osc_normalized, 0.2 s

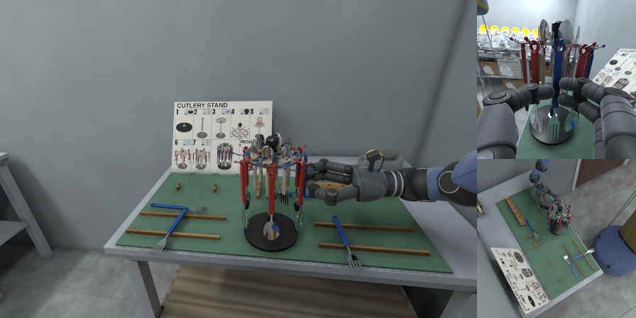R 607 -391 179, 2 100 -3, 100 -2 1, 6, tips 0 -15 158, 15 14 161, -15 13 161. Base. Camera 76 -320 504, 88 16 -44, 15 -99 -5

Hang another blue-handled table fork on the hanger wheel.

[0.002, 0.001, -0.004, 0.000, 0.000, 0.000, 1.00, 0.000, 0.000, 0.000, 0.000, 0.000, 0.000, 0.000, 0.000, 0.000, 0.000, 0.000, 0.000]
